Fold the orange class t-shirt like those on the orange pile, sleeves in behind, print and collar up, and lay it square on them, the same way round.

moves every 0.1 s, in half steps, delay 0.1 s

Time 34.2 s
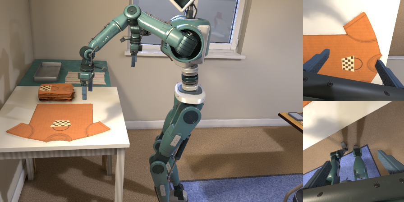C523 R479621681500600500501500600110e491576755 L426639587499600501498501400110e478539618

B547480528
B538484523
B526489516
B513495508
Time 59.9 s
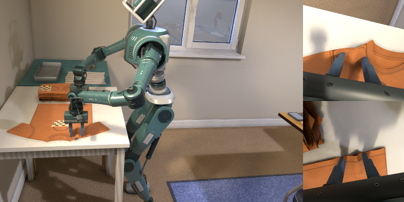C523 R403685653500600500598500520037e418621726 L422685557500600500402500480037e492617535

hold
hold
R500502500500500500496 L503506499500500500495
hold
hold
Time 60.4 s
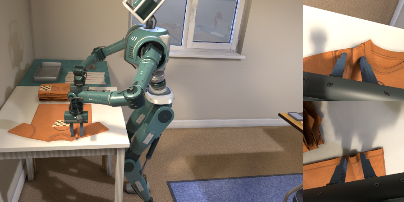C523 R403685653500600500598500520032e419621726 L422685557499600500402500480031e492617535

hold
R498502499500500500495 L503506499501500498496
hold
hold
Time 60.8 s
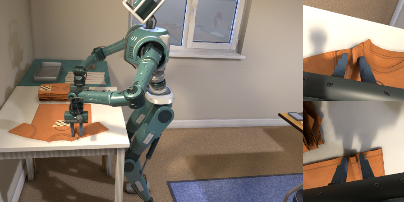C523 R403685653500600500598500520027e419621726 L422685557499600501402500480028e492616535

hold
R501502498500500500496 L503506499498500499495
hold
hold
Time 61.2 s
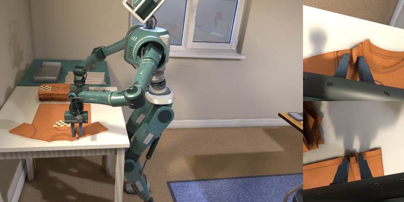C523 R403685653500600500598500520023e419621726 L422685557499600500402499480023e492616535

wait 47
R500502500500498500495 L502506501501500498495
hold
hold
hold
